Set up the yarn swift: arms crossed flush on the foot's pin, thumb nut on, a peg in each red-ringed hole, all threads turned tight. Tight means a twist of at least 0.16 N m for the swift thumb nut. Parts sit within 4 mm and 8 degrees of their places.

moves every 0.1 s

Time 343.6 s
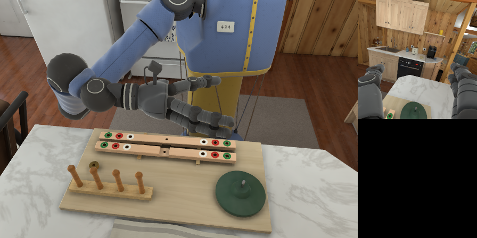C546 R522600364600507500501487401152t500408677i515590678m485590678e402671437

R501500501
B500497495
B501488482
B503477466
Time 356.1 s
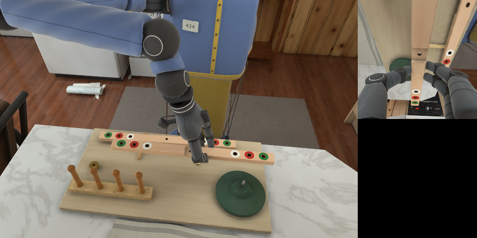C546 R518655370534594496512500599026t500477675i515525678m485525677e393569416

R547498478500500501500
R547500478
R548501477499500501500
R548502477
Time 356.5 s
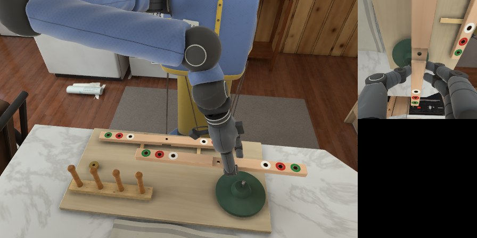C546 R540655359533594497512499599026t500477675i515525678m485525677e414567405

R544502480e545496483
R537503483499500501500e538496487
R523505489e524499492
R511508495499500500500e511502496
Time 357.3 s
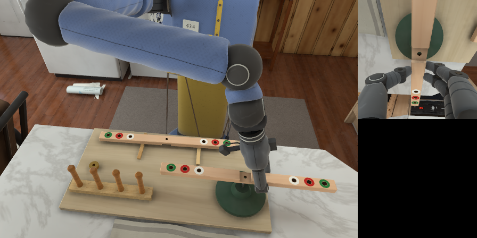C546 R556659351532595496512500599026t500477675i515525678m485525677e430569398

hold
hold
R501502501500499501500
R502505501
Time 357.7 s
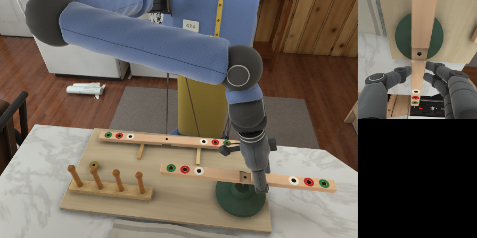C546 R556660351532595496511500599026t500477675i515525678m485525677e431569398

R502506501500499501500
R501505501
R501504501
R501504501
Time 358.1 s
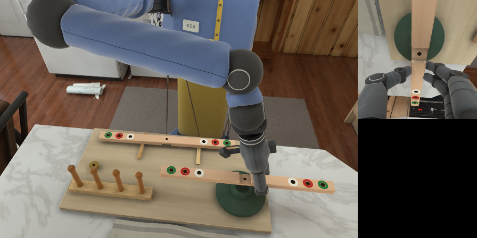C546 R557662351532595497510500599026t500477675i515525678m485525677e431570398

R501505501
R501505501
hold
hold
hold
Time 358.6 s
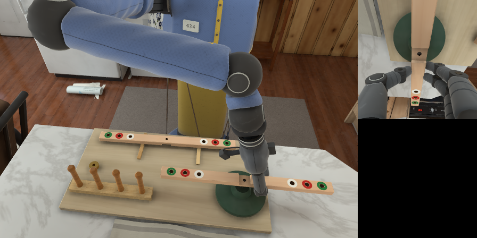C546 R557663351531595497510500599026t500477675i515525678m485525677e431571398

R501506501
R501511501
R501514501
R501513501
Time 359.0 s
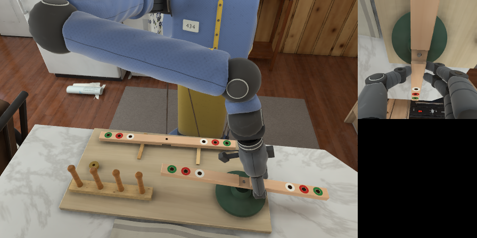C546 R556668351531595497510500599026t500477675i515525677m485525677e431573397

R501512501
R501508500t500518493i500485495m500485495
R501504501t500506498i500495499m500495499
Rt500499500i500501500m500501500
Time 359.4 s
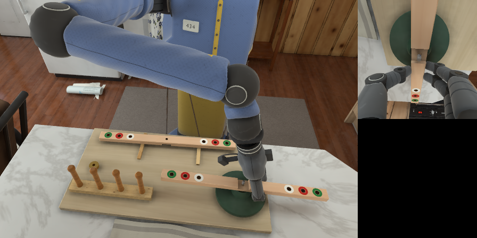C546 R557670351531595497510500599026t500476675i515525677m485525678e431575397

Rt500498500i500502500m500502500
Rt500498500i500503500m500502500
hold
Ri500501500m500501500
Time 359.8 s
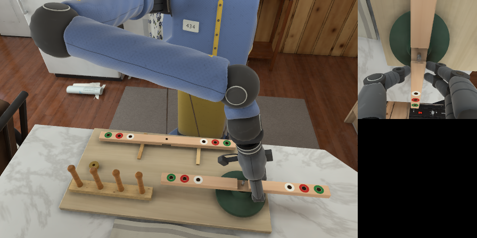C546 R556670351531595497510500599032t500473675i515528678m485527678e431575397

hold
Rt500499500m500501500
Rt500498501i500501500m500501500
Rt500497501m500501500
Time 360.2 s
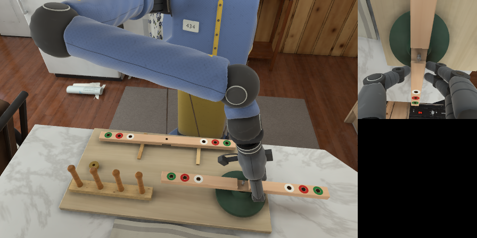C546 R557670351531595497510500599034t500472676i515529678m485528678e431575397

Rm500501500
hold
Rt500499500
Rt500498500i500501500m500501500
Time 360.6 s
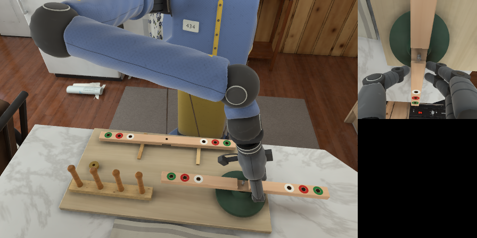C546 R556670351531595497510500599037t500470676i515529678m485529678e431575397

R501492500t500497500i500503500m500503500
R501478501
R496470506t500498500
R487471514e483479511
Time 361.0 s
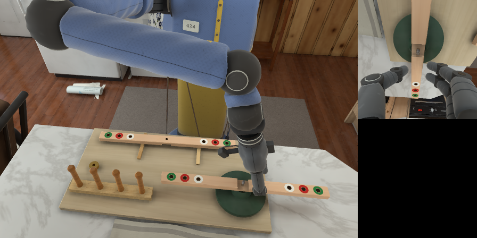C546 R555661352531595496511500599042t500467676i515532678m485532678e430571398

R475479524e469485515
R465487532500500499500e457489520
R460495537e451496522
R458497538501499499500e450500524
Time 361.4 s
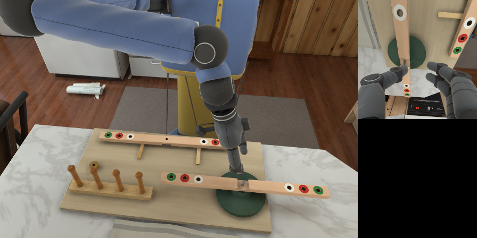C546 R540656366533594496511501599043t500467676i515532678m485532678e413567406

R459500538e451502525
R459501538501499499500e452502528
R459502539
R459505539
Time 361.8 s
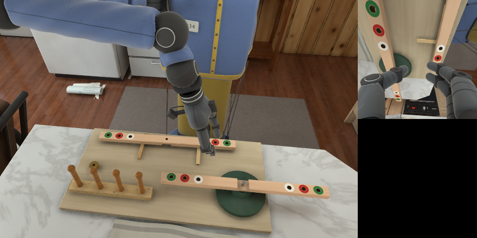C546 R524656380534594496510501599043t500467676i515532678m485532678e393568417

R460510538501499499500
R460516537e455511535
R463520533
R469523529
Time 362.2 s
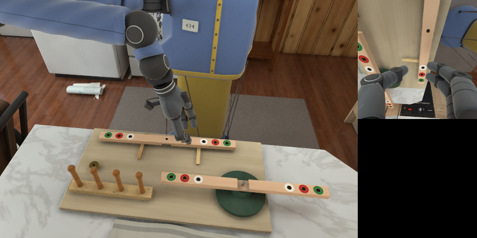C546 R505662396535593496509501600043t500467676i515532678m485532678e374574431

R480524521501499500500
R491521510
R498515503
hold
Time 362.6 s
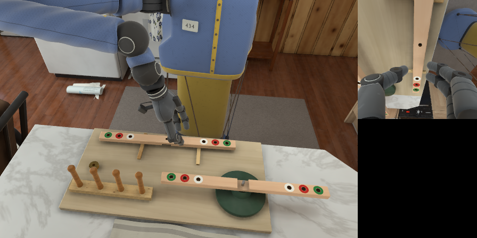C546 R501670400536593497509500600043t500467676i515532678m485532678e368580435

hold
hold
R501502501
R501510501
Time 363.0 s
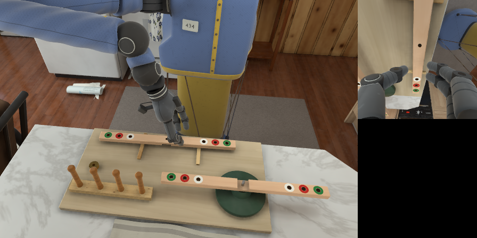C546 R501670400536593497509500600043t500467676i515532678m485532678e368580435

R501517502
R501519502e498507501
R502517501e497506501
R502514500e498505501
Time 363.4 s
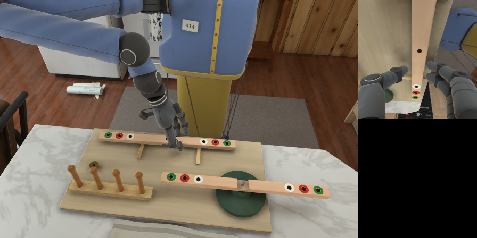C546 R501677400536593497509500600043t500467676i515532678m485532678e369584434

R501511501
R501507501
hold
hold
R501501500t500504500i500497501m500496500
